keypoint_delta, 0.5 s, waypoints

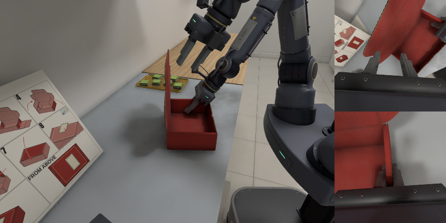R 75 445 739, -62 79 3, 6 1 100, 9. L 55 199 580, -51 86 7, 80 45 40, 44. Base. Camera 468, -1 53 85, 100 2 0

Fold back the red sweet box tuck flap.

R500512499495495510495495501 L440467530516508461506506519 B500500500
